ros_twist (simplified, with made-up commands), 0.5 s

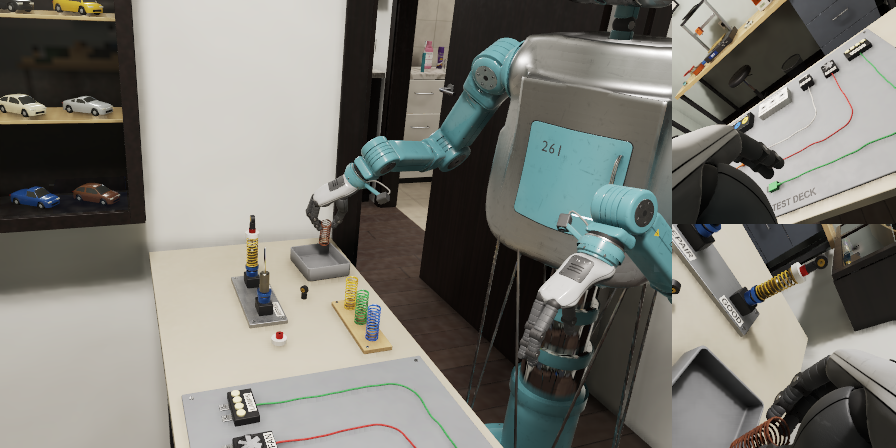R 303 -485 112, -20 -32 -93, 85 -52 0, 19, tips 15 29 124, 24 63 126, 7 62 126. L 402 162 173, 0 0 -100, -100 0 0, 96, tips 15 12 123, 21 -106 124, 4 -106 125. Base. Camera 1147 507 645, -61 -69 -38, -76 64 6

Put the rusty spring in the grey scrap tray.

right_twist: {linear: {x: 0.007, y: 0.015, z: -0.089}, angular: {x: 0.00, y: 0.00, z: 0.00}}
right_gripper: {position: 0.004}
right_thumb: {thumb_x: 0.000, thumb_y: 0.000, thumb_z: 0.000}
right_index: {index_x: 0.000, index_y: 0.000, index_z: 0.000}
right_middle: {middle_x: 0.000, middle_y: 0.000, middle_z: 0.000}
left_twist: {linear: {x: 0.000, y: 0.000, z: 0.000}, angular: {x: 0.00, y: 0.00, z: 0.00}}
left_gripper: {position: 0.096}
left_thumb: {thumb_x: 0.000, thumb_y: 0.000, thumb_z: 0.000}
left_index: {index_x: 0.000, index_y: 0.000, index_z: 0.000}
left_middle: {middle_x: 0.000, middle_y: 0.000, middle_z: 0.000}
cmd_vel: {linear: {x: 0.000, y: 0.000}, angular: {z: 0.000}}
